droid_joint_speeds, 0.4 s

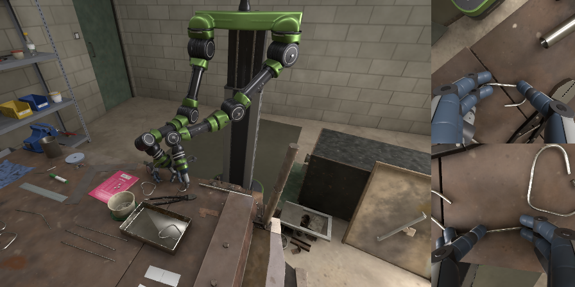R joints 11 21 75 39 -109 72, 586 -247 857, 6 1 -100, 27 -96 1, 50, tips 0 -34 146, 12 33 146, -12 33 146. L joints -44 42 40 -41 -88 -84, 571 -143 857, -2 3 -100, 65 76 1, 36, tips 0 29 146, 12 -26 146, -12 -22 145. Torso joints 671. Camera 1288 271 1628, -79 -27 -55, -32 95 0

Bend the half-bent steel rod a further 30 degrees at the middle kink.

[0.00, 0.01, -0.04, 0.01, -0.02, -0.06, 0.56, 0.000, -0.002, 0.000, 0.000, 0.000, 0.000, 0.000, 0.000, 0.000, -0.01, 0.00, 0.00, -0.01, 0.04, -0.06, 0.70, 0.000, -0.005, -0.001, 0.000, 0.000, 0.000, 0.000, -0.007, 0.000, 0.000]
